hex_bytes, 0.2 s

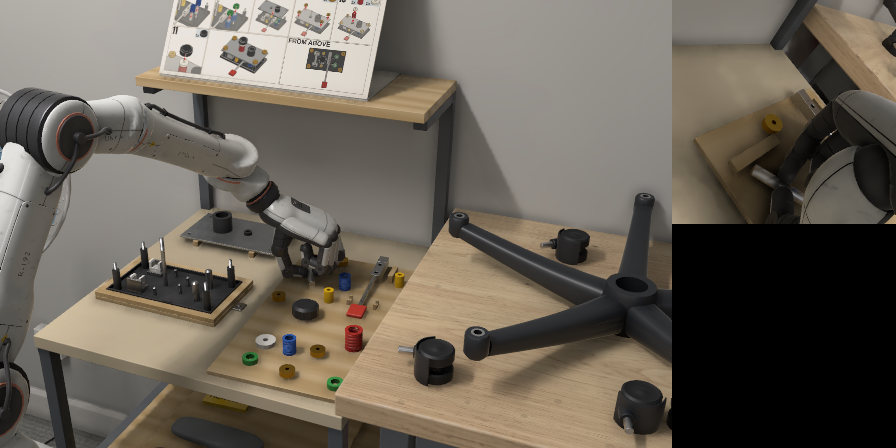R -43 780 1362, 3 100 0, 100 -3 9, 0, tips 25 52 154, 27 79 156, 9 62 96, -14 58 85, -30 57 77. Base. Camera 785, 0 44 90, 100 -1 0

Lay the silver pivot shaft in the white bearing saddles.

7FF7FC7F8800800800FFB8008008008008008008018007DF7F58067E07FA8097E6800800800
